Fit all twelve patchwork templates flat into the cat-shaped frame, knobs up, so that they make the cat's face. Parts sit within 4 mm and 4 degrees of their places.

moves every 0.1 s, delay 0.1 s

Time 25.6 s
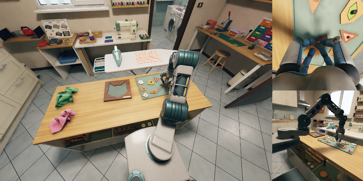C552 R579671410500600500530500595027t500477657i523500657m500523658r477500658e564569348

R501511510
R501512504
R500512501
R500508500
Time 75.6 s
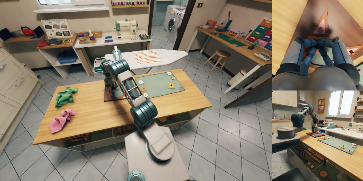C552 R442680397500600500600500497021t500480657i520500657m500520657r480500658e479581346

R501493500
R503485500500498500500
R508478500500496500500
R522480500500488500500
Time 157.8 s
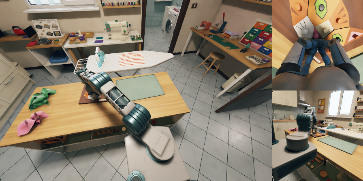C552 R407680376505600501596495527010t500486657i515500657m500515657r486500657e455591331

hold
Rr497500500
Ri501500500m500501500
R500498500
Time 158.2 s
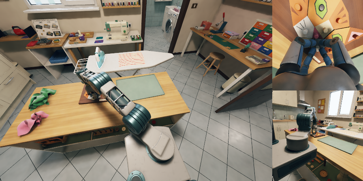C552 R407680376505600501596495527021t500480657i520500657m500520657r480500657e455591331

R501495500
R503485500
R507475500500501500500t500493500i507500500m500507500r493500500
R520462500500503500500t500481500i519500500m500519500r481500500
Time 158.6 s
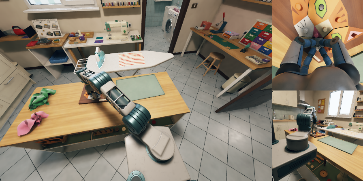C552 R408678376505600501596495527022t500480657i521500657m500521657r480500657e456589330

R536452499500506500500
R553446499500508501500
R564447499500510501500
R570456499499511501500
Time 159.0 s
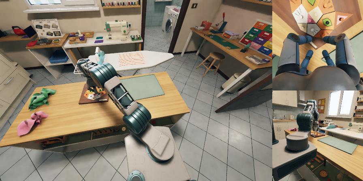C552 R421659375504600501598496520057t500462657i538500658m500538657r463500657e467572326

R570466498499511500500
R570479498499511500500
R570489498499511500500
R571496499499512500500
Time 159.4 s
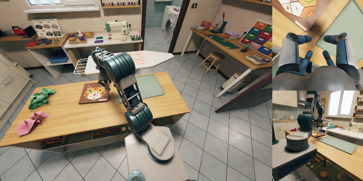C552 R450644375502600501600498504060t500461657i539500657m500539657r461500657e488556318

R569499499499511500500
R562500499499510500500
R552500499499508500500
R535500499499506500500
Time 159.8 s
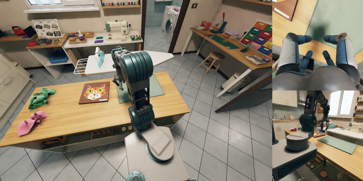C552 R478643374500600501599500489060t500461657i539500657m500539657r461500657e503551311

R518500499
R507500500
hold
hold
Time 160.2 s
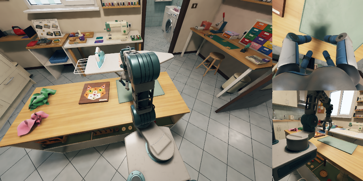C552 R488643373500600500599500483060t500461657i539500657m500539657r461500657e507551309

hold
hold
hold
hold
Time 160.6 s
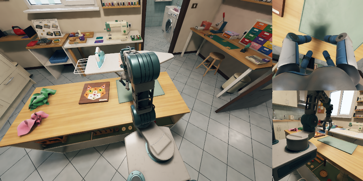C552 R488643373500600500599500483060t500461657i539500657m500539657r461500657e507551310

hold
hold
hold
hold
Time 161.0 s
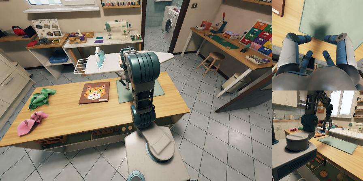C552 R488643373500600500599500483060t500461657i539500657m500539657r461500657e507551310

hold
hold
hold
hold
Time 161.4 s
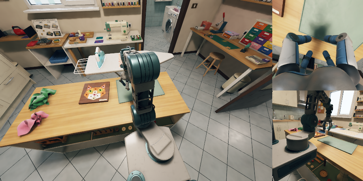C552 R488643373500600500599500483060t500461657i539500657m500539657r461500657e507551310

done
